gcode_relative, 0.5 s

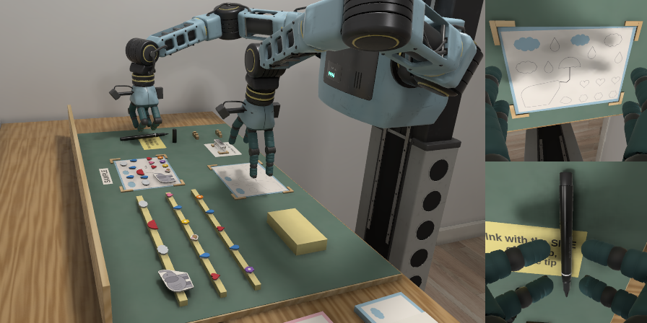R 512 -361 32, 0 0 -100, 12 -99 0, 22, tips 19 -19 109, 19 19 109, -19 19 109, -19 -19 109. L 347 0 85, 0 -21 -98, 1 -98 21, 112, tips 19 66 131, 19 -66 131, -19 -66 131, -19 66 131. Base. Camera 737 875 451, -36 -85 -37, -93 37 5

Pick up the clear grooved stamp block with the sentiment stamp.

T1 G91 G1 X-52.1 Y39.6 Z38.7 A0.0 B0.0 C0.0 S22.7
